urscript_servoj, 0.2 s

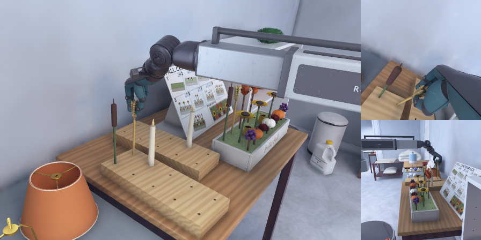R joints 16 88 175 -16 -54 27, 779 -232 209, 1 0 -100, 79 -61 1, 14, tips 15 32 122, 24 62 123, 7 60 123, -8 30 74, -18 32 67. Torso joints 689. Base. Camera 509 574 579, 14 -89 -42, -98 -19 9
servoj([0.2739, 1.5384, 0.175, -0.2780, -0.9395, 0.4793])
rq_move(216)
set_thumb([0.015, 0.032, 0.122])
set_index([0.024, 0.062, 0.123])
set_middle([0.007, 0.060, 0.123])
set_ring([-0.008, 0.030, 0.074])
set_little([-0.018, 0.032, 0.067])
set_torso([0.689])
set_base([0.000, 0.000, 0.0000])

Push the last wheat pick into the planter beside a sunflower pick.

servoj([0.2753, 1.5690, 0.175, -0.2711, -0.9683, 0.4676])
rq_move(255)
set_thumb([0.015, 0.035, 0.121])
set_index([0.023, 0.061, 0.123])
set_middle([0.006, 0.058, 0.122])
set_ring([-0.009, 0.030, 0.074])
set_little([-0.017, 0.032, 0.067])
set_base([0.000, 0.000, -0.0001])
